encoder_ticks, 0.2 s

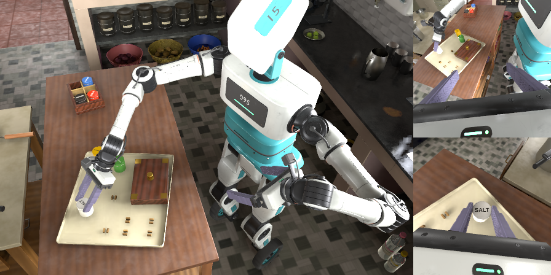R joints 83 26 -97 65 -121 49 51, 734 -176 72, 62 3 -78, 5 -100 0, 49. L joints 43 79 -11 114 -45 90 -45, 340 234 337, 2 -76 -65, -100 -3 0, 128. Torso joints 393. Base. Camera 819 601 1164, -44 -52 -74, -79 62 3
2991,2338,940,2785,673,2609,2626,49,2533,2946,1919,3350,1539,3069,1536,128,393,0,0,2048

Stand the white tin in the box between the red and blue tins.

3033,2358,954,2827,683,2669,2648,44,2531,2947,1920,3350,1540,3068,1535,128,393,0,0,2048
